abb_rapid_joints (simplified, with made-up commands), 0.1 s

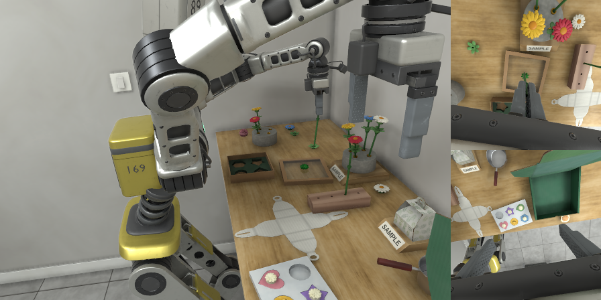R joints 1 141 6 69 139 -111 -9, 323 -461 1243, 0 0 -100, 0 -100 0, 110. L joints 105 35 -86 77 -81 101 30, 521 186 1033, 4 -4 -100, -24 -97 3, 4. Torso joints 349. Base. Camera 80 -827 1418, 9 90 -43, 99 -14 -9
T_ROB_R: MoveAbsJ [1.3,141.3,5.7,69.4,138.6,-110.8,-9.1], v10, fine, tool0;
T_ROB_R: g_MoveTo 110.0;
T_ROB_L: MoveAbsJ [104.5,34.5,-86.4,77.1,-80.8,100.7,30.0], v10, fine, tool0;
T_ROB_L: g_MoveTo 4.0;
Set_torso [348.5];
Set_base [0.0,0.0,0.0];

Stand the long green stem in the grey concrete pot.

T_ROB_R: MoveAbsJ [1.4,141.3,5.7,69.5,138.5,-110.7,-9.0], v10, fine, tool0;
T_ROB_L: MoveAbsJ [104.7,41.9,-86.6,79.3,-80.8,102.5,30.4], v400, fine, tool0;
T_ROB_L: g_MoveTo 0.0;
Set_base [-0.1,0.0,0.0];
